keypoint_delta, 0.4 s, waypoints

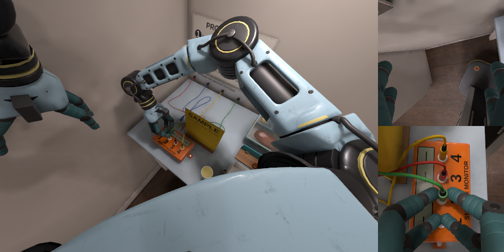R -93 476 248, 36 86 -35, -58 -9 -81, 7, tips 18 -9 132, 19 14 131, -19 6 130, -19 -6 130. L -272 218 122, -42 90 -8, 71 39 58, 112, tips 19 66 131, 19 -66 131, -19 -66 131, -19 66 131. Base. Head -20 60. Camera 553, 0 86 50, 100 0 0

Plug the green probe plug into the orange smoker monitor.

R499503499500498496507501508t500506498i501490496m500495498r500505498 L500500500 B500500500
